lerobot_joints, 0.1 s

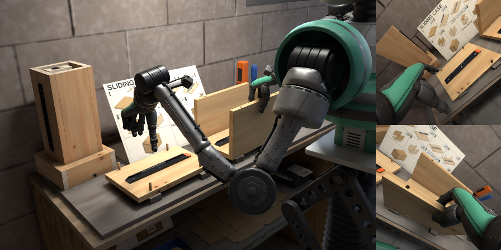R joints 108 43 -118 140 44 -79 110, 363 -79 1010, 5 2 -100, 100 -5 5, 12, tips 15 31 125, 24 57 126, 6 58 125, -10 44 55, -22 42 50. L joints 0 37 31 122 55 -95 -14, 395 401 1042, 0 0 -100, -97 26 0, 96, tips 15 12 123, 24 -105 124, 7 -106 126, -10 -40 66, -21 -39 59. Torso joints 340. Base. Camera -333 945 1454, 66 -64 -38, -70 -71 -3
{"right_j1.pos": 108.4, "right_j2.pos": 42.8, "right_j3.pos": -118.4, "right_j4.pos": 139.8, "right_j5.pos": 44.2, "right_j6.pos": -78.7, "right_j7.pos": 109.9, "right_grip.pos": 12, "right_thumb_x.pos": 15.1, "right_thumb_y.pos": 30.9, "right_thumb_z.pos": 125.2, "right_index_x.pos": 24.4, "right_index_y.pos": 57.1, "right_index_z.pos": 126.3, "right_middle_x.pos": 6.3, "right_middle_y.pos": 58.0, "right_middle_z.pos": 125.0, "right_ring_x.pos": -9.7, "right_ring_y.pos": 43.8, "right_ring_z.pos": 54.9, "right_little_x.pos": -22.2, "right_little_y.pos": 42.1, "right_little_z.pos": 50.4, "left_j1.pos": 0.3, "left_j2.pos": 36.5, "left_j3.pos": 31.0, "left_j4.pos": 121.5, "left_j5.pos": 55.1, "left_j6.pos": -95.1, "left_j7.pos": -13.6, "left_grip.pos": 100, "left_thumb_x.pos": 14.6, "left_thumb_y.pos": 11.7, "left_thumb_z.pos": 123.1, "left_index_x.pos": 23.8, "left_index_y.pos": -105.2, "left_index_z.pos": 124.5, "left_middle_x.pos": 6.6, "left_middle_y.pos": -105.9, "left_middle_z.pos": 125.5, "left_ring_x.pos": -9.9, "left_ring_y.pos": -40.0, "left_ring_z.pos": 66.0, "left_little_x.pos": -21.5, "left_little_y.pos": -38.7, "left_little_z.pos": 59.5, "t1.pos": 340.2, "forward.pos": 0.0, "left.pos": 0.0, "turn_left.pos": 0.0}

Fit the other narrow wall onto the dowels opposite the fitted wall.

{"right_j1.pos": 108.0, "right_j2.pos": 43.2, "right_j3.pos": -118.6, "right_j4.pos": 140.0, "right_j5.pos": 44.0, "right_j6.pos": -78.4, "right_j7.pos": 110.0, "right_grip.pos": 0, "right_thumb_x.pos": 15.1, "right_thumb_y.pos": 30.9, "right_thumb_z.pos": 125.2, "right_index_x.pos": 24.4, "right_index_y.pos": 57.1, "right_index_z.pos": 126.3, "right_middle_x.pos": 6.4, "right_middle_y.pos": 58.0, "right_middle_z.pos": 124.9, "right_ring_x.pos": -9.8, "right_ring_y.pos": 43.5, "right_ring_z.pos": 55.5, "right_little_x.pos": -21.8, "right_little_y.pos": 42.1, "right_little_z.pos": 50.5, "left_j1.pos": 1.5, "left_j2.pos": 36.6, "left_j3.pos": 29.8, "left_j4.pos": 120.3, "left_j5.pos": 53.0, "left_j6.pos": -96.0, "left_j7.pos": -8.5, "left_grip.pos": 85, "left_thumb_x.pos": 14.6, "left_thumb_y.pos": -0.2, "left_thumb_z.pos": 124.3, "left_index_x.pos": 23.8, "left_index_y.pos": -93.2, "left_index_z.pos": 125.6, "left_middle_x.pos": 6.6, "left_middle_y.pos": -94.5, "left_middle_z.pos": 125.5, "left_ring_x.pos": -9.9, "left_ring_y.pos": -40.0, "left_ring_z.pos": 66.0, "left_little_x.pos": -21.2, "left_little_y.pos": -38.6, "left_little_z.pos": 59.4, "t1.pos": 339.6, "forward.pos": 0.0, "left.pos": 0.1, "turn_left.pos": 0.0}
